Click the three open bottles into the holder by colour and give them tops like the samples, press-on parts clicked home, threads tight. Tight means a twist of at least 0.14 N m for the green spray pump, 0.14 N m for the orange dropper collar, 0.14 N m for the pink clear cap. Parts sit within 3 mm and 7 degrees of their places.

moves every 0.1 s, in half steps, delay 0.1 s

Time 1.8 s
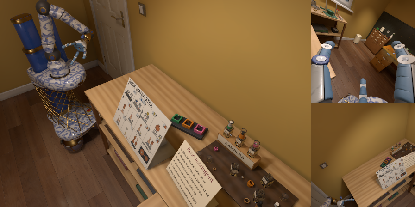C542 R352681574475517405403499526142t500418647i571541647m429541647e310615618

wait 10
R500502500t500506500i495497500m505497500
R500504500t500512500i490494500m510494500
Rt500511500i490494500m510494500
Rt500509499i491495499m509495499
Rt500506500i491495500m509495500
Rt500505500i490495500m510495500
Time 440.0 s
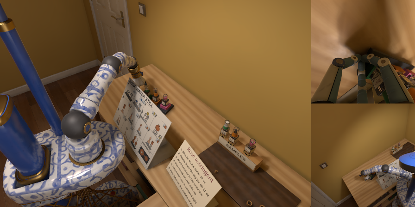C542 R468738535522597489573476436005t500485647i508500644m491501643e441637471

R502500500t500502500i503508504m497510505
R500500500t500503500i502508504m498508505
R500500500t500503500m498506504
Rm499504504
Rt500502500i501503502m499502503
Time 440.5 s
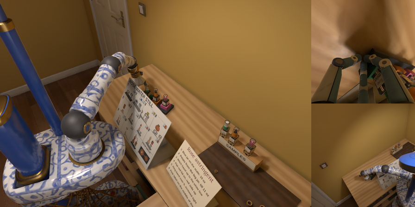C542 R467738535522597489573476436007t500488647i509506647m492507647e440638472

Rm499501502
Ri500502501m499500501
Rt500501500i500501501
Rm500499499
Rt500501500i500501500
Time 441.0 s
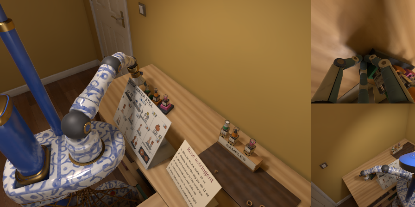C542 R467738535522597489573476436005t500489647i508506648m491507649e440638472

Rt500501500i500500499m501498499
Rm500499499
Rm500499499
Ri500499500
hold
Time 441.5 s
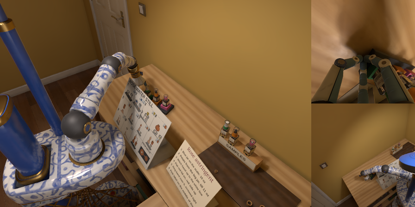C542 R467738535522597489573476436003t500490647i508506647m492505647e440638472

hold
R498498502
hold
hold
hold
R502502502498498502500
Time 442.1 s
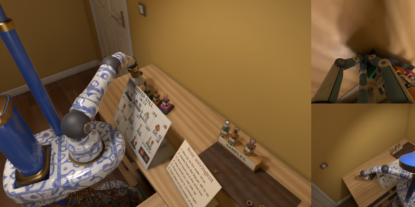C542 R467738535522597489573476436003t500490647i508505647m492505647e440638472

R506504504496498506500
R508506502
R508504500498500504500
R508502494
R510502492
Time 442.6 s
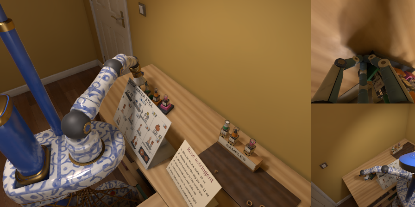C542 R468739536519597487575477438002t500490647i508503647m492504647e442642472

R512502488i501501500
R516504486i501503500
R518504482
R520504480i501506501m499505501
R524504478i501507502m498507501
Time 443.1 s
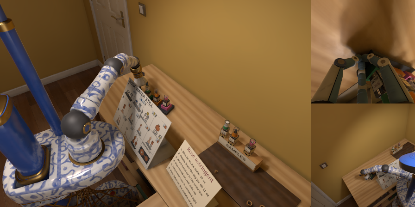C542 R470739534519597488575478438002t500488648i509498645m493499645e443639471

R526504474m497508502
R530504472i500512503
R532504470i500515504m497513504
R534506469i500517504m496516505
R535506465i500520505m496518506
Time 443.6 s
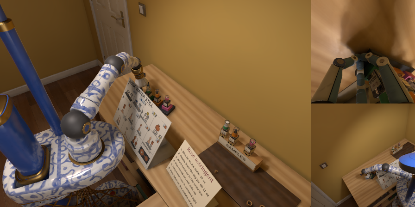C542 R472739532518598489575479438007t500486648i509494644m493494643e445636470

R537506463i501522505m496520506
R539506461i501524505m495523506
R541506461i501525506m494525507
R541506461i501527506m493526507
R541506461i501529506m493528507
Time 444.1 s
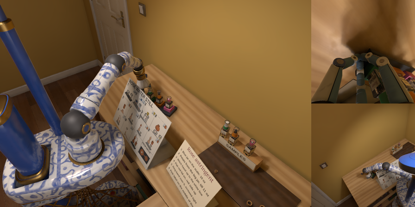C542 R475739528518598489575479438006t500486648i509494644m493495643e447633468

R541506461t500504498i501530505m492529507
R543506459i501532505m492531507
R543506459i501533505m491532507
R545506459i501534505m491533507
R543506461i502534505m489531507
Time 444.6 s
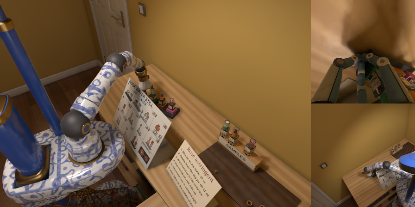C542 R479739524518598488575479438003t500488647i508500645m492501645e450631466

R539506463m491531506
R539506463i503531503m491530505
R541506459t500502500i503532503
R543506459m491531505
R541506461i503533503
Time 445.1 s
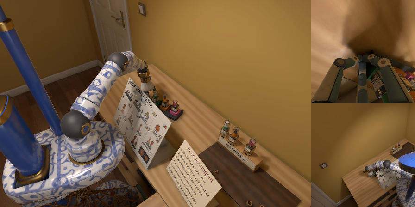C542 R483739520518598489576479438002t500490647i508503646m492504646e452629464

R541506461
R541506459
R541506459
R541506459
R541506461
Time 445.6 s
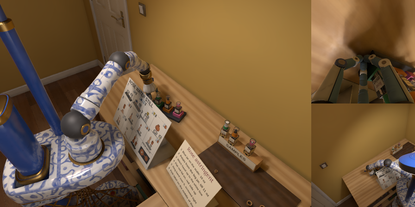C542 R486739517518598489576479438003t500491647i508505647m493506647e454627463

R541506459
R541506459m491527505
hold
hold
Ri502531502m490526504
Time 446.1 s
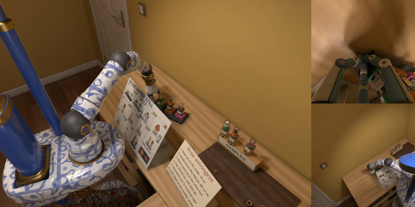C542 R489739514518598488576478438004t500491647i508506647m492507648e455626461

Ri502529502m490524504
hold
Ri502526502m491521503
Rm492520503
Ri502524501
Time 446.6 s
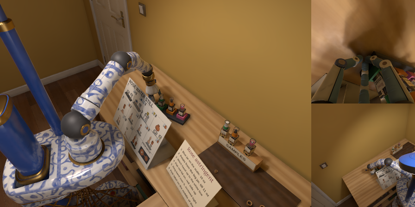C542 R490739513518598488575478438009t500491647i507511648m492512648e455626461

R520504482m493517502
Ri503519501m494515502
Ri503517501m494513502
Ri503515501m495511502
Ri503514502m495509502
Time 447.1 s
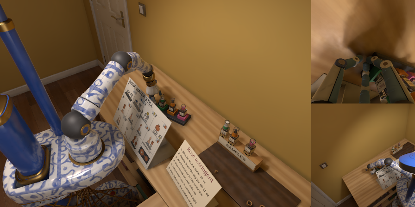C542 R491739512518597487575478438012t500491647i507513648m491515648e456626461

Ri503512502m495507502
Ri503510502m496505502
Ri503509502m496503502
Ri502507501m497502501
R508502492500500500500i502506501m497500501
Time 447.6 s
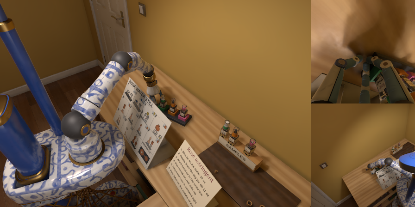C542 R492739512519597487575477438012t500491647i507514648m491515649e456626461

Ri502505501m498499500
Ri502503501m499497500
Ri502502501m500496499
Ri502501501m502492498
Ri502500501m502493498
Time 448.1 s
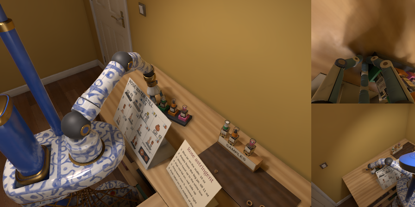C542 R492739511519597487575477438010t500491647i507513648m490510648e456626461

Ri502499501m502495499
Ri502498500
Ri500499500
R502500500i500496500
R506500500i499495499
R510500500i499495499
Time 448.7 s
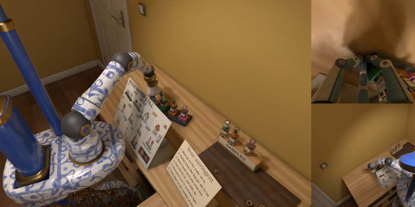C542 R492739511519597487575478438005t500491647i509509648m492505647e457626460

R510500498
R510500494i500498499
R510500490e512498492
R512500488
R514502484m500501500
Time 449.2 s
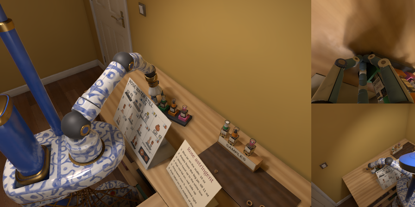C542 R494739510519597488575478438002t500490647i508502646m492503647e459626459

R516502482t500500499i500505501m500503500
R518502478
R520502476t500502499i501507502m499506501
R524502472i499511502m498508502
R526504470t500504499i499513503m497509503
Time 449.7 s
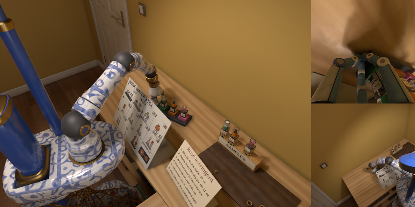C542 R496739508518598488576478438004t500487647i510496645m493497644e459625458

R528504468t500505498i499515503m496510504
R524504472t500505498i499515503m496511504
R522504474t500503499i499516503m496512504
R522504474i499517503m496512504
R524504472t500502500i499517503m496513504
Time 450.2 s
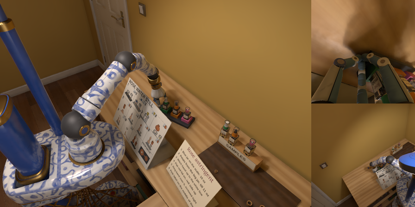C542 R499739504519598488575478438003t500489647i509498646m493500645e461624456

R524502474i500516503m496514504
R522502474i499516503m496514504
R522502474t500501499i499517502
R522502474t500501499i498517502m496513503
R524502474i498518502
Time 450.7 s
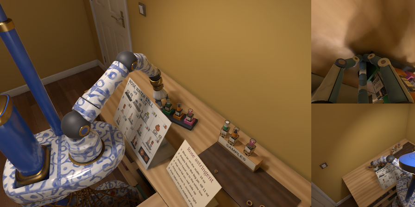C542 R502739501519598488576478438002t500490647i509502647m493504646e463622454

R524502472m496512503
R522502472
R522502474i498516501
R522502474i498516501
R522502474m496509503
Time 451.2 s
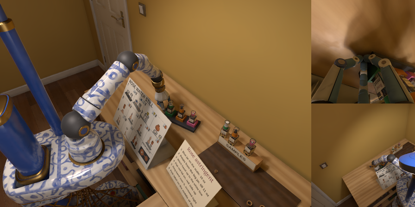C542 R505739497519598488576478438003t500491646i509504647m492506647e464622453

R522502474i497516501
R522502474m496508503
R522502472
R522502472m496507503
R522502474
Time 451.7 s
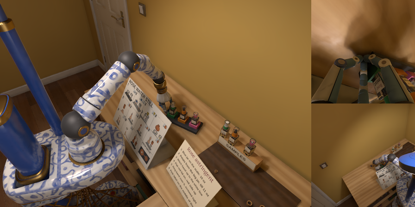C542 R508739493519597488576478438004t500491646i509504647m492507647e466621451

R522502474m496506502
R522502474
R522502474i497517501m497506502
R522502474m497505502
R522502474
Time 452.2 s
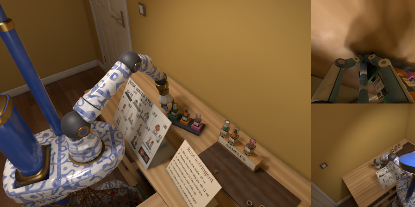C542 R511739490519597488576478438003t500491646i508504647m492506647e468620449

R520502474
Rm497504502
R512502484
hold
Rm497503501
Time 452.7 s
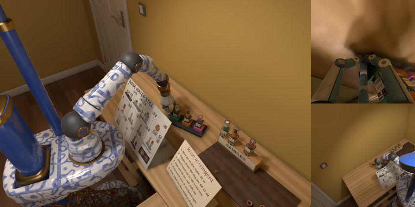C542 R512739488519597488576478439004t500491646i508505647m491507648e468620448

Rm498502501
Rm498501500
Rm499500500
hold
Rm502498499
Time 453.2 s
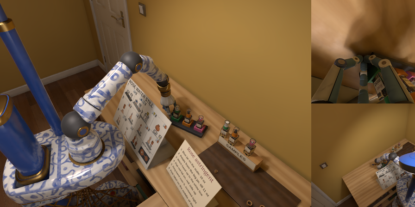C542 R513739487519597488576478439005t500491646i507506647m490508648e468620448

Ri499514501m502497499
hold
Ri500513501
Rt500499501i500512501
Ri500511501
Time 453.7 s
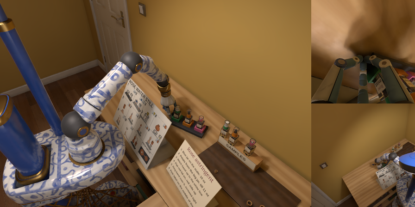C542 R513740487519597488576478438004t500491646i507508647m491505647e469620448

Ri500510501
hold
Ri500509501
R502500498t500495501i503510501m498501500
R490496506t500488500i509512500m493504499
R476490514t500480500i516515500m488507500
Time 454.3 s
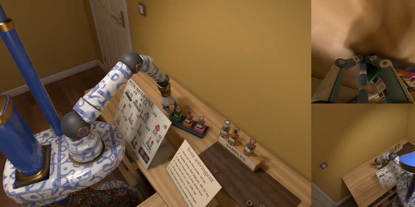C542 R512739487518597487575478438010t500488646i508513647m490506647e468620448

R470478519500500498500t500475499i523515499m485509500
R472462520500500496500t500483499i518503499m484509500e480472500
R478440518502500496500t500493500i510496500m489506500e478458490
R482422516504500494500i503493501e472446484
R482412514504500494500
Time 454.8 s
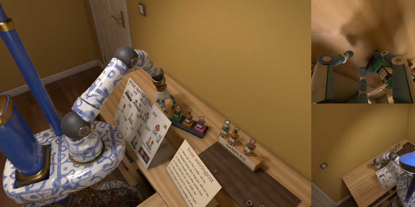C542 R506727492522597489574476438053t500465646i530519647m472516647e462611447

R482412514504500494500t500501500
R484412514504500494500i499499500
R486416514504498494500
R488430512502498494500
R490448510502500496500
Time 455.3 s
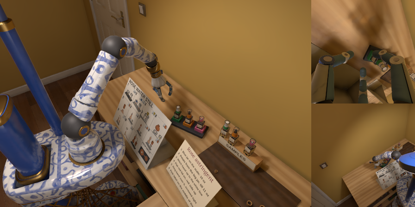C542 R502705496528596493574474438052t500466646i530517647m471517647e453598442

R494472506
hold
hold
hold
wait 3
R508494492514504508500t500504500i495497499m504498500
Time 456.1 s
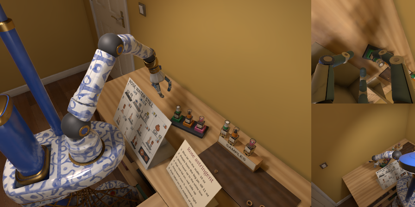C542 R502702497528596493573474437052t500466646i530517647m471517647e452596441

R516488480530508515500
R531488463540514517500t500504500i495497500m504498500
R543496451540520513500i496498499m504498499
R557502439526528508500t500513496i484491493m516490493
R563506431510532506500t500501500i498499500m502499500
